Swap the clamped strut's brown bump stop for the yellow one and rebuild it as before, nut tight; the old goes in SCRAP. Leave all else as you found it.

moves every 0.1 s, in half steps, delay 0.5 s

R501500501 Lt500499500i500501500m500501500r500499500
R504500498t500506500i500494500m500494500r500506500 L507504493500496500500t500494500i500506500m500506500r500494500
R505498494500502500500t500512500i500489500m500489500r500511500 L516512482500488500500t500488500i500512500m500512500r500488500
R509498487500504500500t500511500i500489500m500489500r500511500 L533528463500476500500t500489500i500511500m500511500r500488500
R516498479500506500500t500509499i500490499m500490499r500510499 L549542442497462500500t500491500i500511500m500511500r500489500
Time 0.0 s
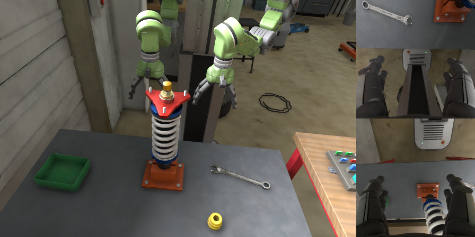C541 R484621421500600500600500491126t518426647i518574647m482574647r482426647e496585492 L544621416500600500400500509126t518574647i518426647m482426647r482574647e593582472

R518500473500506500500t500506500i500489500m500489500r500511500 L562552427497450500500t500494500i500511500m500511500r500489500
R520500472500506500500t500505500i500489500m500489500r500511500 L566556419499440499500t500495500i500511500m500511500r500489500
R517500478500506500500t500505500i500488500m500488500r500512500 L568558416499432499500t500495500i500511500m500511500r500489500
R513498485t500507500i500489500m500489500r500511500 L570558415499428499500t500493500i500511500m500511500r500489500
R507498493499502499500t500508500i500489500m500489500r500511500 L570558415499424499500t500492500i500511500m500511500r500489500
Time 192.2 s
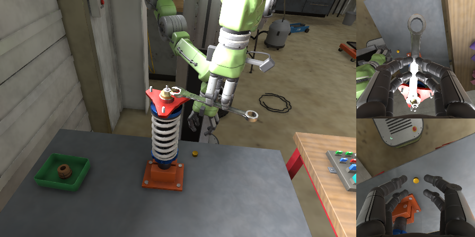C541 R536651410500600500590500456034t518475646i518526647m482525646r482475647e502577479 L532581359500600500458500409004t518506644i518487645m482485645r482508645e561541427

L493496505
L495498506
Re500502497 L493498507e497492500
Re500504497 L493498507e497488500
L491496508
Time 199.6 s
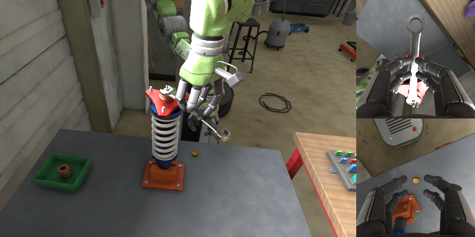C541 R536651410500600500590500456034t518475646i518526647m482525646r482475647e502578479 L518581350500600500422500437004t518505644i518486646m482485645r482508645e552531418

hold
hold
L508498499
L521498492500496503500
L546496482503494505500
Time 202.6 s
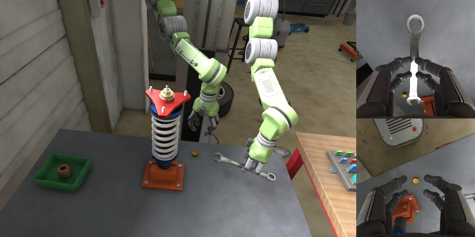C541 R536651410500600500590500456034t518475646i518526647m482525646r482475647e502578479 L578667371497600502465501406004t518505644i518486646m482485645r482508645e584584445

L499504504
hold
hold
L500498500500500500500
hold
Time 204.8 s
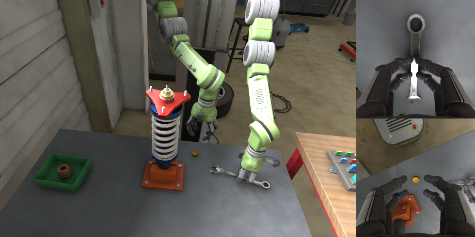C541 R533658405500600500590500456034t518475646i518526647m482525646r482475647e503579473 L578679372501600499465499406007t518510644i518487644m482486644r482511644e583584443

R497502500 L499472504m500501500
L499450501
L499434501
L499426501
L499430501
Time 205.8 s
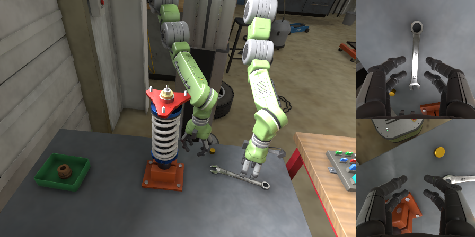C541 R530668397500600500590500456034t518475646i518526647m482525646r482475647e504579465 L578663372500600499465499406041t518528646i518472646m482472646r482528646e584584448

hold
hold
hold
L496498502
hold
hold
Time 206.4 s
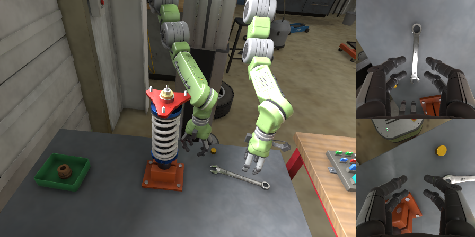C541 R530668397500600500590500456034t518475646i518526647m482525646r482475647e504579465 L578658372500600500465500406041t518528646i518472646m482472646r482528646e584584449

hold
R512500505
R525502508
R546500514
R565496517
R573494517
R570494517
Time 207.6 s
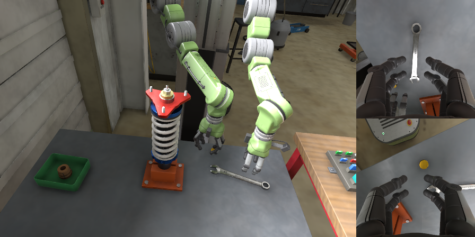C541 R545668400499600500590500456034t518475646i518526647m482525646r482475647e510578464 L578658372500600500465500406041t518528646i518472646m482472646r482528646e583584449

L499498501
hold
hold
R497508503
R495520506
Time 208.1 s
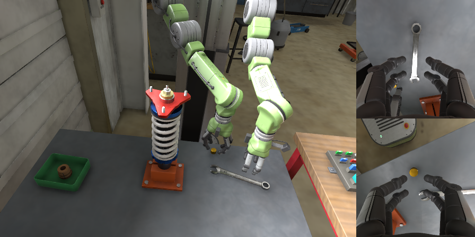C541 R551668401500600500590500456034t518475646i518526647m482525646r482475647e514577463 L578658372500600500465500406041t518528646i518472646m482472646r482528646e583584449

R493532507
R495538506499500499500
R496536504
R497530503
R497522503
R499512501
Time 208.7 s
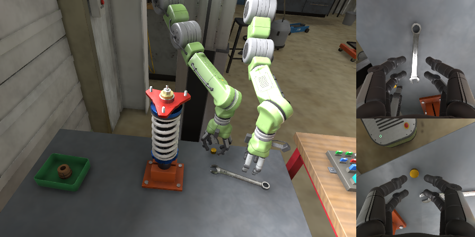C541 R551671402500600500590500456034t518475646i518526647m482525646r482475647e514577463 L578658372500600500465500406041t518528646i518472646m482472646r482528646e584584448

R499506501
hold
R497500503
hold
Rr500499500
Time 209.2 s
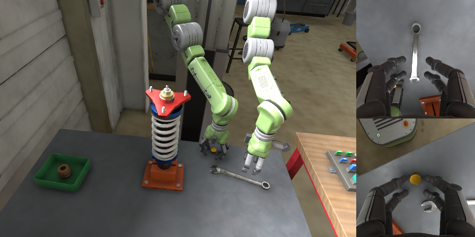C541 R550679402500600500590500456034t518475646i518526647m482525646r482475647e516578460 L578658372500600500465500406041t518528646i518472646m482472646r482528646e583584448

Rt500502500i500497500m500498500r500503500
Rt500505500i500495500m500495500r500505500
R497498503501498499500
Rt500505500i500495500m500495500r500505500
R499498501500500500500t500505500i500495500m500495500r500505500
Rt500505500i500495500m500495500r500505500
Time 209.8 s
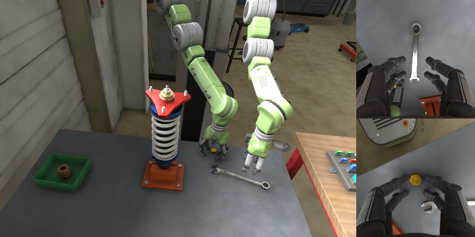C541 R550680402500600500590500456034t518476646i518525647m482525646r482476647e516578460 L578658372500600500465500406041t518528646i518472646m482472646r482528646e583584448

Rt500499500i500499500m500495500r500505500
Rt500499500m500495500r500505500
Rm500495500r500505500
Rm500495500r500505500
Rm500495500r500505500
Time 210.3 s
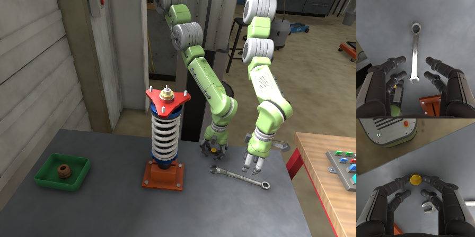C541 R550680402500600500590500457021t518482647i518519647m482518646r482482647e516578460 L578658372500600500465500406041t518528646i518472646m482472646r482528646e584584448

Rm500495500r500505500
Rm500495500r500505500
Rm500495500r500505500
Rt500507498i500490497m500492496r500508496
Rt500514495i500481493m500484491r500516491
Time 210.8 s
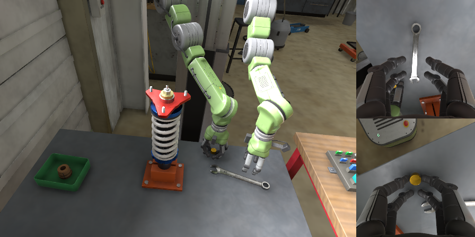C541 R550680402500600500590500457022t518481647i518519647m482510647r482490647e516578459 L578658372500600500465500406041t518528646i518472646m482472646r482528646e584584448

Rt500518492i500475488m500478486r500523486
Rt500514494i500480491m500482490r500518490
Rt500515494i500479491m500481490r500519490
hold
Rr500520489
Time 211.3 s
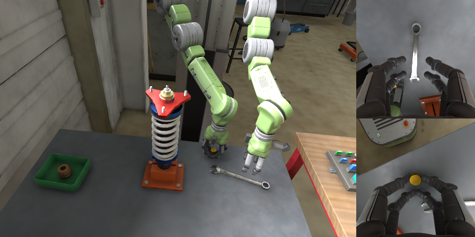C541 R550680402500600500590500457019t518482647i518517646m482506646r482494646e516578460 L578658372500600500465500406041t518528646i518472646m482472646r482528646e583584448

Ri500478491m500480489
R499490504
R499480504t500516493i500477490m500479488r500521488
R497464503r500522488
R499448501497498497500t500517493i500476490m500478488
R497428503487494491500i500476489r500522487e466508553 Le500500497
R495412503475488486500
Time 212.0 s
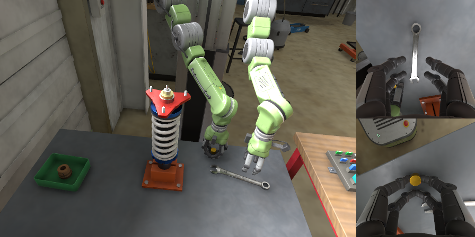C541 R550679402500600500590500457017t518484646i518516646m482505645r482495646e516578459 L578658372500600500465500406041t518528646i518472646m482472646r482528646e583584448

R490392505466482484500
R489378504461478481500
R486372498461478484500
R483372495461480490500
R480372490467480498500
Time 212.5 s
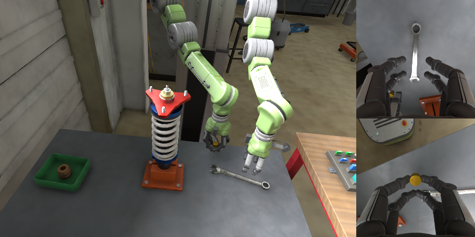C541 R550664402506599491592491461016t518484646i518516646m482505645r482495646e509580472 L578658372500600500465500406041t518528646i518472646m482472646r482528646e584584448

R478374486475482504500
R473374482484484510500
R468376479490488515500
R462376474497490519500
R456380472504492522500
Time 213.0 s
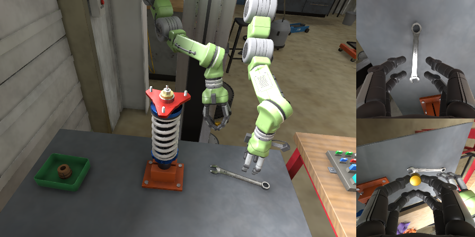C541 R547632400521590462595472485016t518484646i518516646m482505646r482495646e496581491 L578658372500600500465500406041t518528646i518472646m482472646r482528646e583584448

R447384466511496523500
R442390462516500522500
R432396456522506520500e520418408 Le500502497
R426404451527510518500
R416416444529518512500
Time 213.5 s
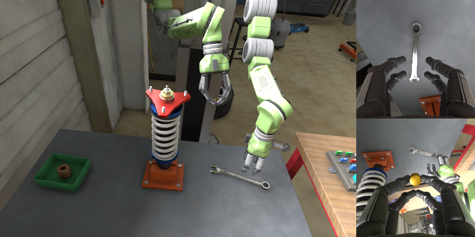C541 R539603395516589457598481497016t518484646i518516646m482505646r482495646e497575489 L578658372500600500465500406041t518528646i518472646m482472646r482528646e583584448

R408430441529524507500
R403450441528532501500
R403468444527540494500
R421490457522540490500
R443504471514534491500
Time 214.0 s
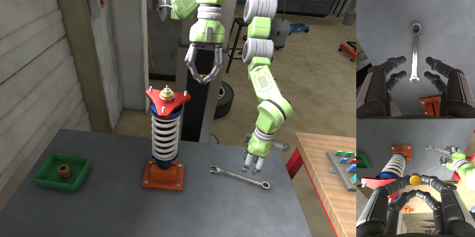C541 R522577384499597474600499492016t518484646i518516646m482505646r482495646e502555468 L578658372500600500465500406041t518528646i518472646m482472646r482528646e583584448

R469512486505520494500
R489516498500508497500
R499516504499502499500
R502516504
R500512503
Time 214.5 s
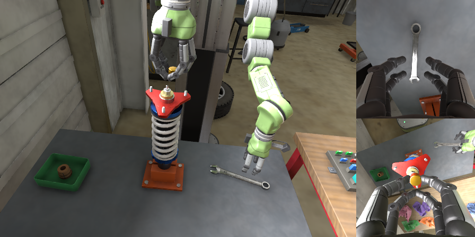C541 R500569371498600499593501463016t518484646i518516646m482505646r482495646e495532446 L578658372500600500465500406041t518528646i518472646m482472646r482528646e583584449

R499508501
hold
hold
hold
hold
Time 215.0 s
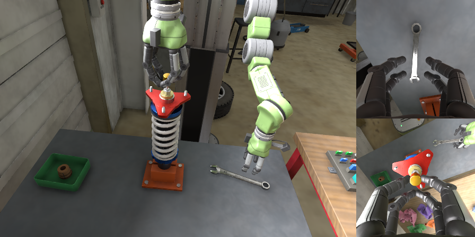C541 R498573370501600500590499457016t518484646i518516646m482505646r482495646e493535443 L578658372500600500465500406041t518528646i518472646m482472646r482528646e584584449

hold
R500500506t500526486i500463479m500466476r500534476
R500502506t500536476i500451463m500455459r500545459
R500504506500500503500t500537476i500450462m500455458r500546458
R500506506
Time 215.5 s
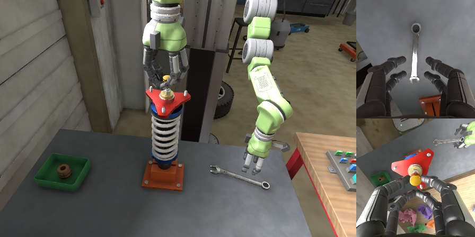C541 R498574369501600500590499457016t518484646i518516646m482505646r482495646e493536443 L578658372500600500465500406041t518528646i518472646m482472646r482528646e584584449

R500508506i500450461m500455459
R499508504
R499508504
R497508503
R499508501
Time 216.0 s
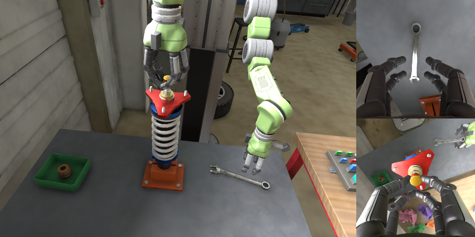C541 R498575370500600500590500457015t518486645i518516646m482504645r482496645e493536443 L578658372500600500465500406041t518528646i518472646m482472646r482528646e584584449

R500508503
R500506503
R500506503
R500506506
R500506506
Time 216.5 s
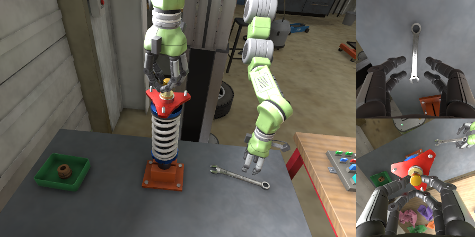C541 R498577370499600500590501457015t518486645i518516646m482504645r482496645e493538444 L578658372500600500465500406041t518528646i518472646m482472646r482528646e584584449

R500508503
R500510503
R500512503
R499500501
R500498503
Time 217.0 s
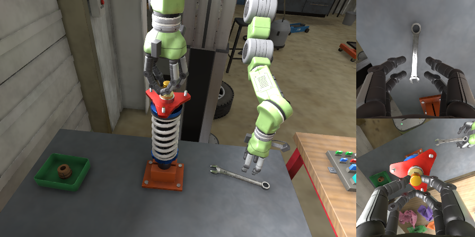C541 R498579370499600500590500457015t518485645i518516646m482504645r482496645e493540444 L578658372500600500465500406041t518528646i518472646m482472646r482528646e583584449

R500500503
hold
hold
hold
R500502506
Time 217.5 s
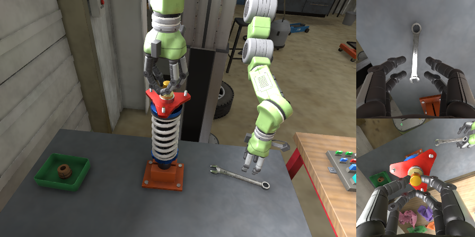C541 R498579370500600500590500457015t518485645i518516645m482504645r482496645e493539443 L578658372500600500465500406041t518528646i518472646m482472646r482528646e583584449

R500506506
R500512503e500504500
R499518504501502499500e500506500
R500524506e499512501
R500530503e500518503
R502530504500500500500
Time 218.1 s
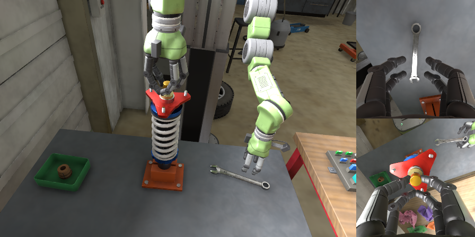C541 R498579370499600500590500457015t518485645i518516645m482504645r482496645e493540444 L578658372500600500465500406041t518528646i518472646m482472646r482528646e584584449

R502532504i500451464
hold
hold
hold
R500526506
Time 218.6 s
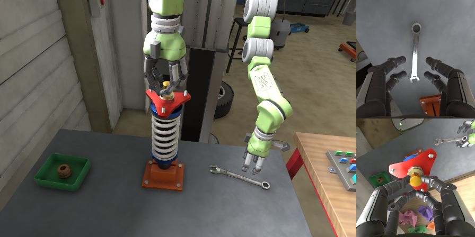C541 R498580370500600500590499456015t518485645i518516645m482504645r482496645e493539444 L578658372500600500465500406041t518528646i518472646m482472646r482528646e583584448

R500522506
R502514504
R500506506
R500500506
R500494506
R500492506
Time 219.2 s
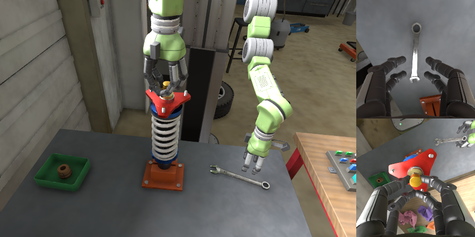C541 R498580370501600499590499456015t518485645i518516645m482504645r482496645e493539444 L578658372500600500465500406041t518528646i518472646m482472646r482528646e583584448

R502492504
hold
hold
hold
R500498506i500451462
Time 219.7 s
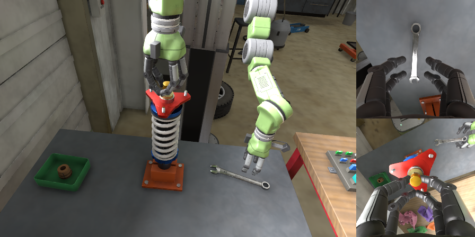C541 R498579370500600500590500456015t518485645i518516645m482504645r482496645e493539444 L578658372500600500465500406041t518528646i518472646m482472646r482528646e584584449

hold
hold
hold
Rt500524488i500466481m500469479r500532478
R500494506t500504498i500493498m500494497r500506497
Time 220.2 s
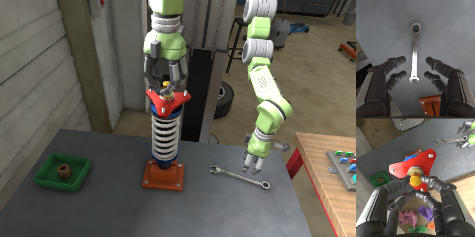C541 R498579370500600500590500456015t518485645i518516645m482504645r482496645e493539445 L578658372500600500465500406041t518528646i518472646m482472646r482528646e584584449

Rt500499500i500500501m500501500r500499500
Rt500499500i500501500m500502500r500498500
R499496504t500499500i500501500m500502500r500498500
Rt500499499i500502499m500502499r500497499
Rt500493499i500507499m500511500r500489500
Rt500484500i500515500m500520501r500479501
Rt500481501i500518500m500524501r500476501
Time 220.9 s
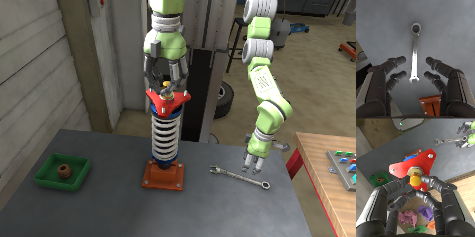C541 R498579370500600499590500456019t518482646i518518646m482507646r482494646e493539445 L578658372500600500465500406041t518528646i518472646m482472646r482528646e584584449

Rt500484501i500516501m500522501r500478501
Rt500493500i500508500m500513500r500487500
Rt500499500i500502500m500507500
Rt500502500
hold
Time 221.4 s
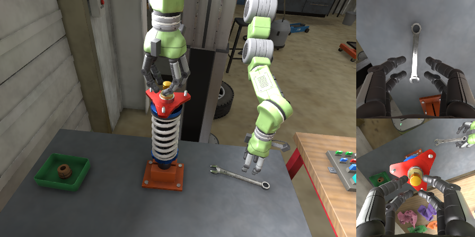C541 R498578370500600500590500456041t518471646i518528646m482521646r482479646e493538444 L578658372500600500465500406041t518528646i518472646m482472646r482528646e584584449

hold
hold
hold
hold
R500494503
R500484503
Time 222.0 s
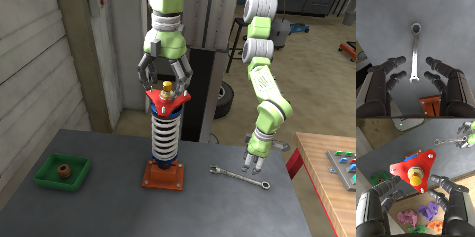C541 R498579370500600500590500456060t518462646i518538646m482538646r482462647e493538444 L578658372500600500465500406041t518528646i518472646m482472646r482528646e584584449

R496472504
R489458506
R476454509
R456464514
R436480521
R421490523
R417496525
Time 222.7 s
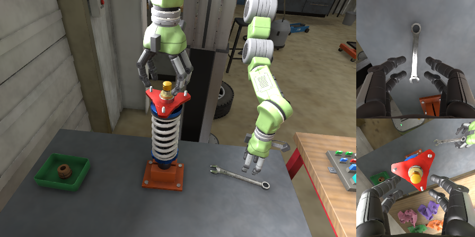C541 R497574370500600500590500456060t518462646i518538646m482538646r482462647e493535444 L578658372500600500465500406041t518528646i518472646m482472646r482528646e584584449

R418498524
R428500522
R447500517
R468498512
R488498505
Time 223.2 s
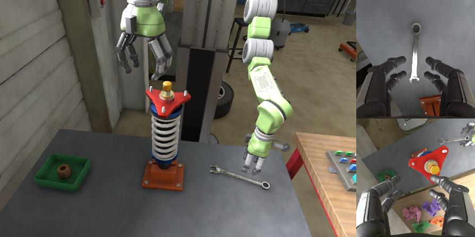C541 R483568374500600499590499456060t518462646i518538646m482538646r482462647e487531447 L578658372500600500465500406041t518528646i518472646m482472646r482528646e584584449

hold
hold
R500498503
hold
hold
